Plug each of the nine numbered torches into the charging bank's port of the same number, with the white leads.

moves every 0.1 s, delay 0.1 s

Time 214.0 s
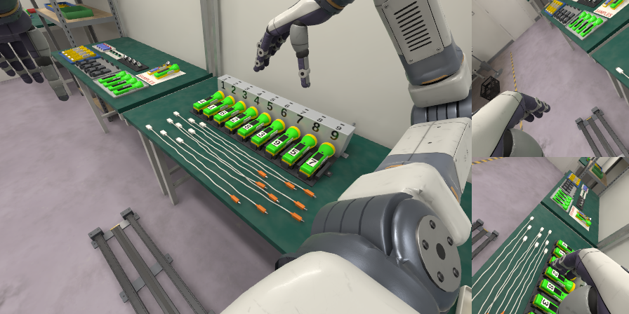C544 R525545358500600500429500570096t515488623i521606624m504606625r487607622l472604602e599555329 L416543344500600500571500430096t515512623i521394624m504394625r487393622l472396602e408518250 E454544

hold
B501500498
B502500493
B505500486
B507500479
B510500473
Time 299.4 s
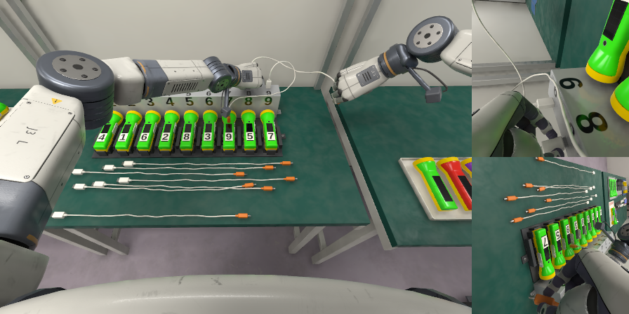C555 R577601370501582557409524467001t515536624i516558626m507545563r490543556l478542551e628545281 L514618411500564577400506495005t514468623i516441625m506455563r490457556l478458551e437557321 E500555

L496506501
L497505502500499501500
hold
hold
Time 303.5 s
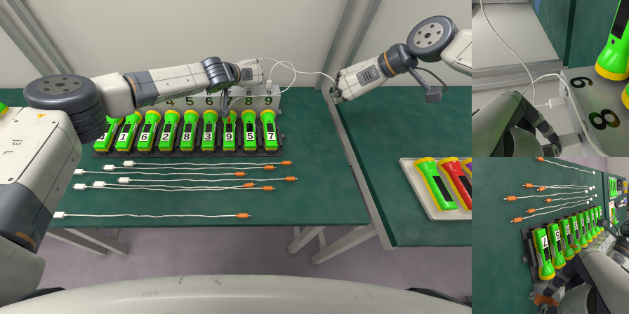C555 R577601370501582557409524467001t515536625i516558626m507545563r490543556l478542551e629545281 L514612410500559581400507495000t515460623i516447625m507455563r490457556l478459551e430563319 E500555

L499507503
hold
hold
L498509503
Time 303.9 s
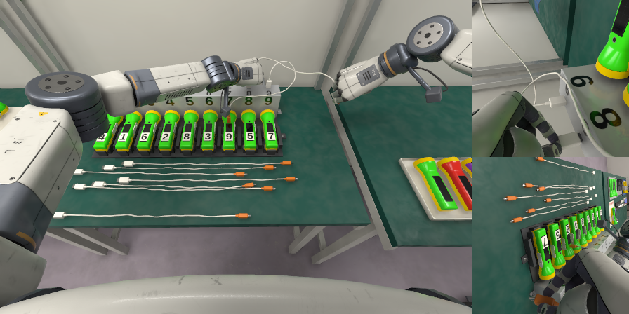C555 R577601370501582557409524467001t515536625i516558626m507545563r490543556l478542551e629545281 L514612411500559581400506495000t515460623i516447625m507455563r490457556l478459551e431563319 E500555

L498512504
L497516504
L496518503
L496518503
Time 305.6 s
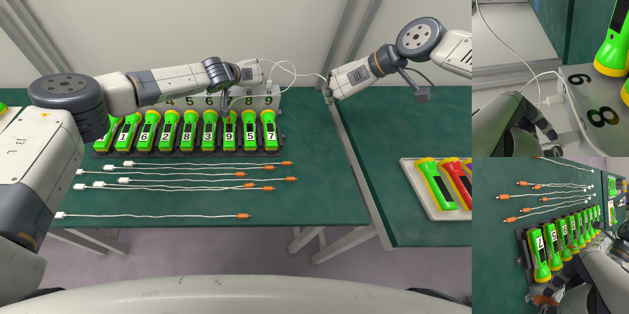C555 R570601371501582557408524468001t515536625i516558626m507545563r490543556l478542551e627544282 L514613411500558581400507496004t515467624i516440625m507456569r490459563l479461557e431563319 E500555

R456503504501501501500e485494519 L498486480499501501500t500502500i500497500r500500502
R454503504502501502500e484494519 L492481472498502502500i500501500m499500502
R454503504502501502500 L478481467496505505500m499500502r500501501
R454502504502501502500 L463485467493507507500r500501501
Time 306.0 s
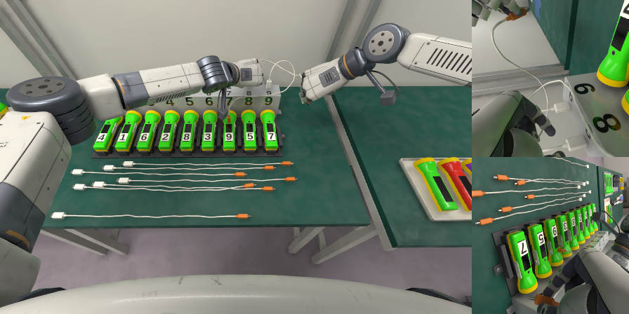C555 R553602373500581559408523469001t515536625i516558626m507545563r490543556l478542551e622543289 L512608402501559581400505497011t515471624i515435625m506456571r490459565l479461559e424563317 E500555

R453502504502502502500 L452490469491509510500m500500502
R453503504 L448494471490510511500r500500501
R454504504501501501500e474495522 L447494473489510511500
R453503504501501502500e471491522 L447494473489510511500m500500501
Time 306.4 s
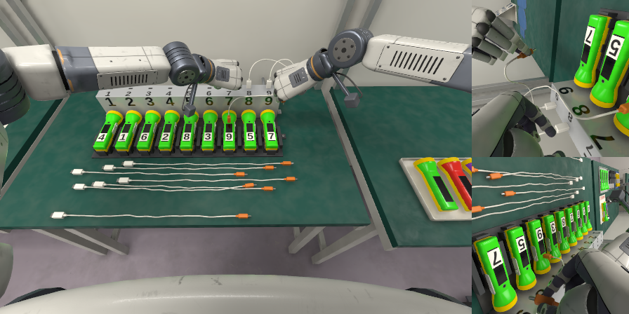C555 R537603374500580560407522471001t515536625i516558626m507545563r490543556l478542551e614542298 L497605392502566575400494508011t515471624i515435626m506456573r490460566l479461559e409546313 E500555

R453503504502502502500e470492521 L448494472489510510500
R453503504e469495520 L448494472490509509500
R454504504502501501500e468497519 L448494473492508508500
R454503504502501502500e465497519 L447494473494506506500i500499500
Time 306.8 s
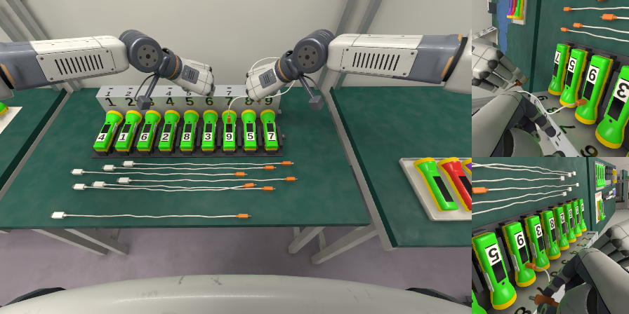C555 R519604376500579561406520474001t515536625i516558626m507545563r490543556l478542551e602540306 L477603381501576565404483522010t515471624i515435626m506456574r490460566l479461559e395542304 E500555

R454504503502502503500e466496516 L447495472495504504500
R454506503503503503500 L447495472497502503500t500501500
R454507502504503503500 L447495472498501502500
R454509502504504504500 L447495472i500499500
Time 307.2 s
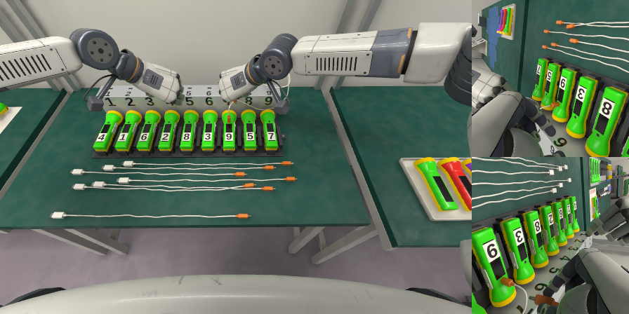C555 R499606378499577564404518477001t515536625i516558626m507545563r490543556l478542551e589538313 L453600369500580560407478529011t515471624i515435626m506456574r490460566l479461559e380542292 E500555

R455510501505505505500t501508497 L448495472t500501500
R455512500505505505500i502490497 L448495472t500501500e474505454
R455513500506505506500t502510496i502488496 L448495472e477505453
R455514500506506506500t502512496i503487495 L449495472t500501500i500499500e481504454
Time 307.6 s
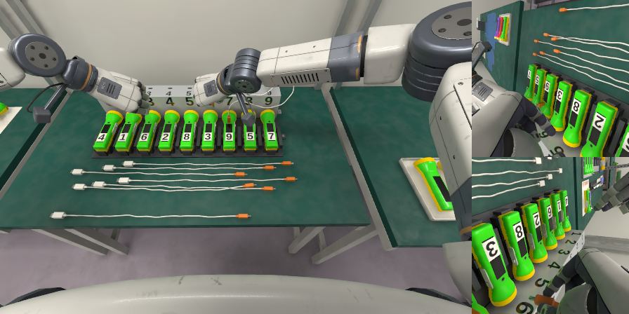C555 R481610379499573569402513484001t515536624i516558626m507545563r490543556l478542551e574539318 L433598358499580560407477529013t515473624i515434626m506456574r490460566l479461559e369545274 E500555

R457516500506506507500t502515495i502485494 L454496475
R459517501506506507500t501516494i502484493 L460497479
R468521503506506506500t502518494i503483493 L472498485
R477524505506506505500i503483493 L482499490
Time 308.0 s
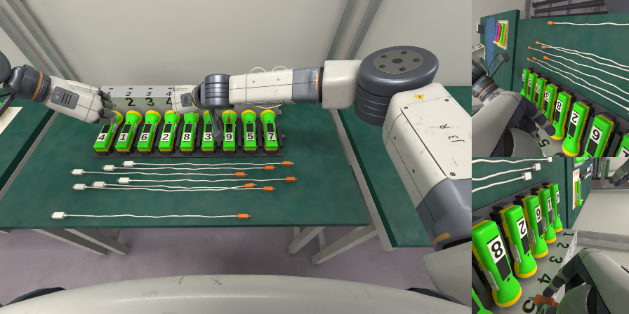C555 R466616379498568573401507491001t515536624i516557625m507545563r490543556l478542551e563554320 L417597349500580560407478529014t515473624i516433626m506456574r490460566l479461559e362547258 E500555

R489526506505505505500 L492499496
R496525506504503504500
R500519505503502503500 L500500500500500500500
R500513503503501502500t502512496i502488496
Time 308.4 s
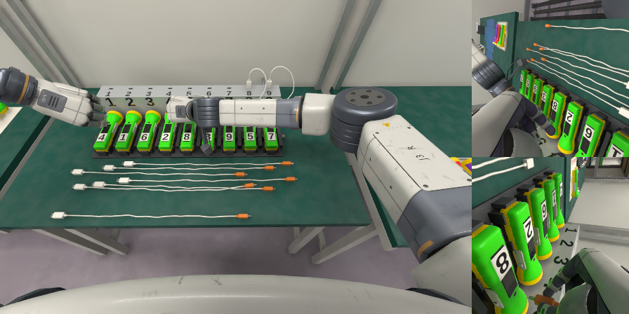C555 R460626382499563578400500499000t515536624i516557625m506545563r490543556l478542551e558570318 L412597347499580560407477529014t515473624i516433626m506456574r490460566l479461559e361547253 E500555

Rt501508498i501493498
hold
R500500500
hold
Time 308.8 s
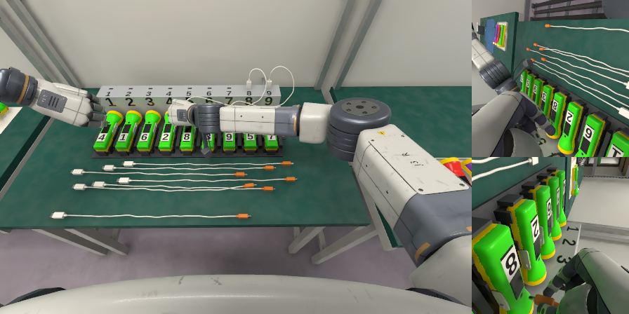C555 R460628382499561579400499500001t515536624i516558626m506545563r490543556l478542551e558575316 L412597347500580560407478529014t515473624i516433626m506456574r490460566l479461559e361548253 E500555

hold
R500503500501501501500
R501506499502501502500
R502508499
R501508499
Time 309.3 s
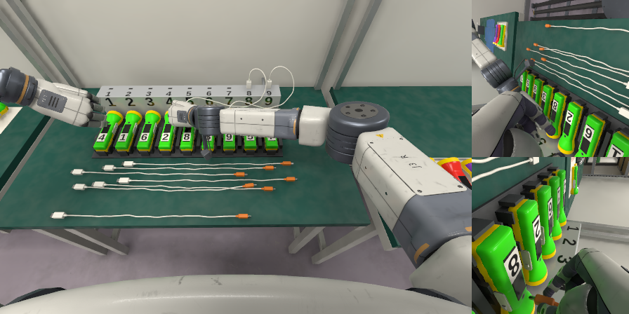C555 R460630382499560580400498500001t515536624i516558626m506545563r490543556l478542551e558577315 L412597347500580560407478529014t515473624i516433626m506456574r490460566l479461559e361548253 E500555

R501507500500500501500
R500505501
R501503502499500501500
R502503502499500501500t502510497i502489497
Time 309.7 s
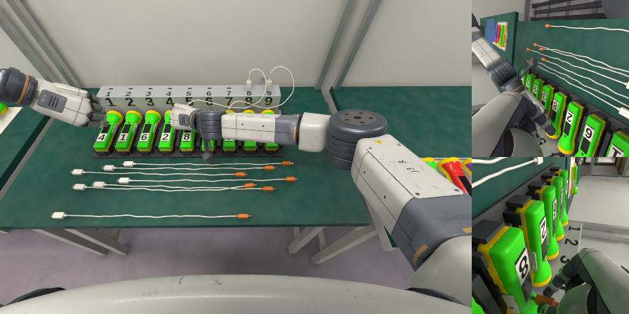C555 R460632382498560580400497500001t515536624i516558626m506545563r490543556l478542551e558580315 L412597347500580560407478529014t515473624i516433626m506456574r490460566l479461559e361548253 E500555

R502503501499500501500t502511496i502488496 L500500501
R501503501t502513495i502485494
R501503501t502514495i503484494
Rt502516494i503482493
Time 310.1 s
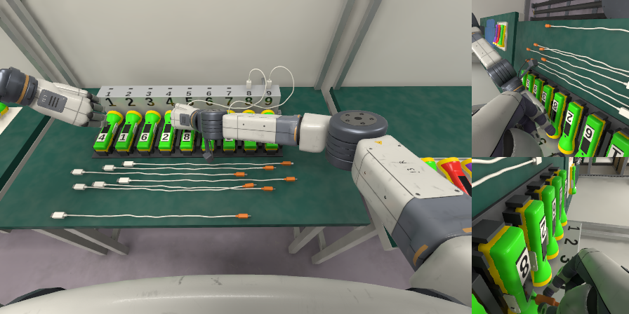C555 R460632382497560580400495500001t515536624i516558626m506545563r490543556l478542551e559580314 L412597347500580560407478529014t515473624i516433626m506456574r490460566l479461559e361548254 E500555

Rt502517494i503482493
Rt503517494
hold
R501503502498500500500
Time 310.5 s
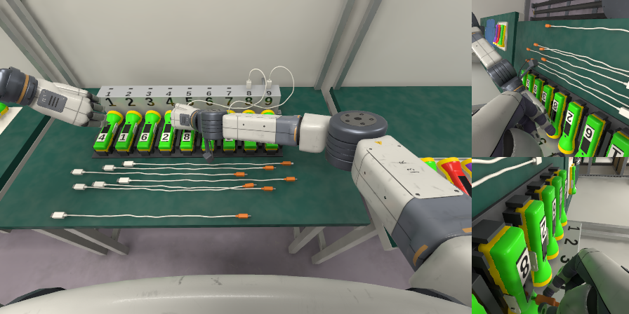C555 R460632382497560580400495500000t514536624i516558626m507545563r490543556l478542551e559580314 L412597347500580560407478529014t515473624i516433626m506456574r490460566l479461559e361547254 E500555

R502503503496500500500
R502504504494500500500
R502504504493500500500
R502505503
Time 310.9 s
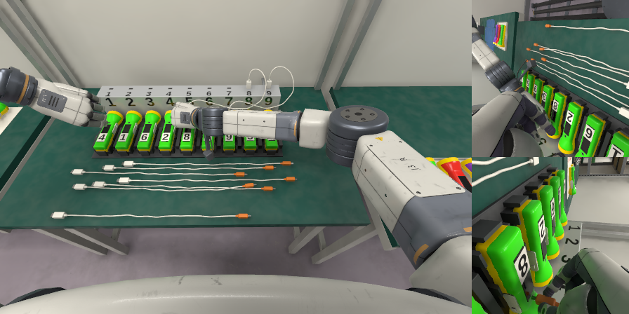C555 R460633383496564576400494500000t514536624i516558626m507545563r490543556l478542551e558578315 L412597347499580560407477529014t515473624i516433626m506456574r490460566l479461559e361548254 E500555

R502505502499501500500
R501506500504501500500
R502507498507500499500e504517494
R502506499506500499500e503513495
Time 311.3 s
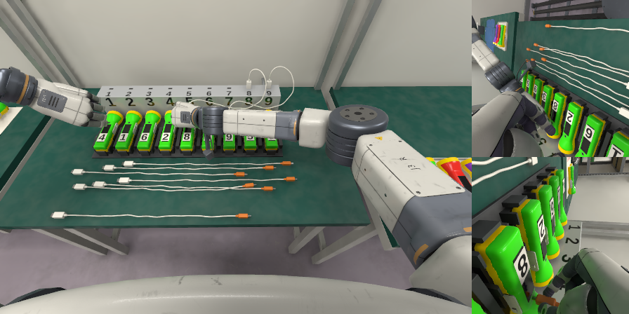C555 R460633383496564577400494500000t514536624i516558626m507545563r490543556l478542551e558578316 L412597347500580560407478529014t515473624i516433626m506456574r490460566l479461559e361548254 E500555

R502505501501501499500e501502499
R502504503498501500500
hold
R502504502
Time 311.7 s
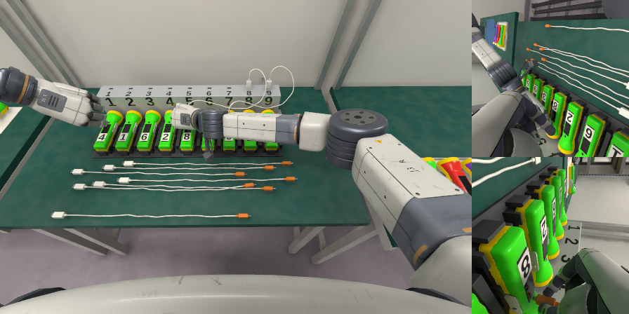C555 R461633383497562579400494500000t514536624i516558626m507545563r490543556l478542551e559580315 L412596347500580560407478529014t515473624i516433626m506456574r490460566l479461559e361547254 E500555

hold
hold
R501502501
R501501501t503512496i502487495
R500500500t501504499i501495499
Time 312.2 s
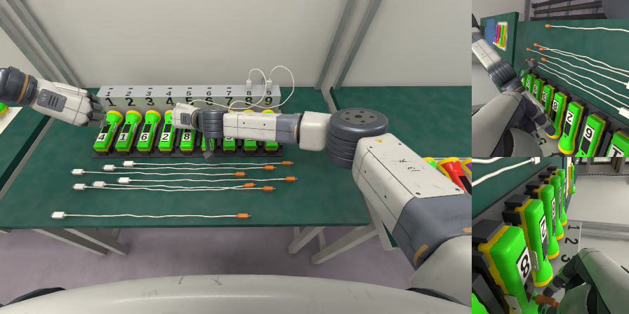C555 R461632383497562578400494501000t514536624i516558626m507545563r490543556l478542551e559579315 L412596347500580560407478529014t515473624i516433626m506456574r490460566l479461559e361547254 E500555

R500499500t500499500i500501500
R500499500t499497500i499503500
R500497501t499496500i499504500
R500492502t500497500
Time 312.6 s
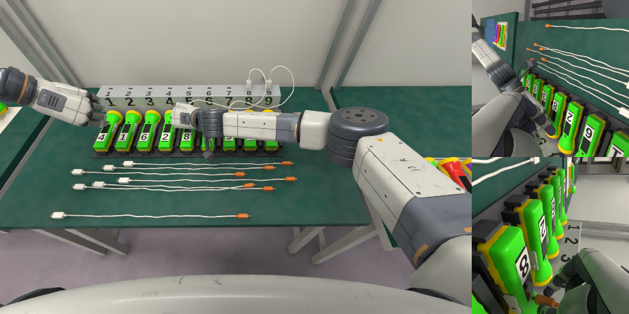C555 R461632382497562578400494501004t514534624i515560626m507545563r490543556l478542551e559579315 L412596347500580560407478529014t515473624i516433626m506456574r490460566l479461559e361547253 E500555

R499487503t501505500i501494500m500498511r500497510l501497508
R499487503t501505500
R499489503t501505500i501492499
hold
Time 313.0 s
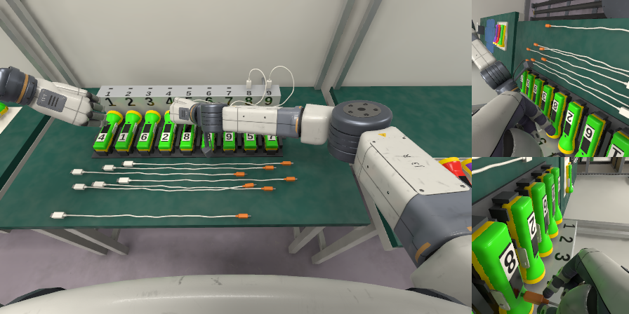C555 R460628383497562578400494501000t515535624i516557626m507543573r490540565l479539558e559576316 L412596347500580560407478529014t515473624i516433626m506456574r490460566l479461559e361547253 E500555

Rt501507498i501492497m500500499r500500499l500501499
Rt501510496i502490496m500500497r500500497l500500497
Rl501500497
Ri502490496m500500497r500500497l501500497
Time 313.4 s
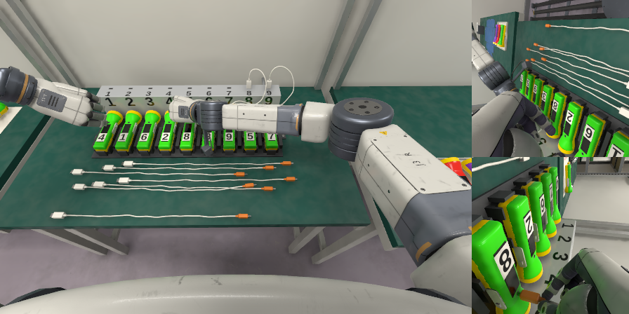C555 R460627384497562578400494501000t516538624i517553625m507543572r490540564l479539557e559574316 L412596347500580560407478529014t515473624i516433626m506456574r490460566l479461559e361547253 E500555

R500501500t500509497m500500497r500500497
Rm500500497l500500498
Rt500510497i501490496m500500497r500500497l500500498
Rm500500497l500501498
